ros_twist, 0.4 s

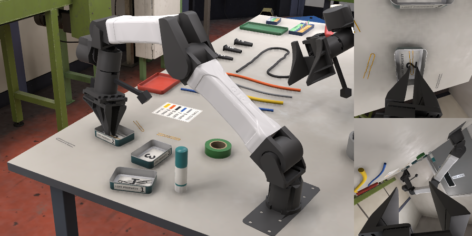R 231 -94 946, 33 90 -27, -85 41 34, 75. L 518 326 866, 2 21 -98, 16 96 21, 14. Camera -267 1036 1413, 57 -70 -44, -77 -64 1

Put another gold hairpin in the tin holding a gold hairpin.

right_twist: {linear: {x: 0.000, y: 0.000, z: 0.000}, angular: {x: 0.00, y: 0.00, z: 0.00}}
right_gripper: {position: 0.075}
left_twist: {linear: {x: 0.004, y: -0.017, z: 0.048}, angular: {x: -0.04, y: -0.10, z: -0.03}}
left_gripper: {position: 0.014}
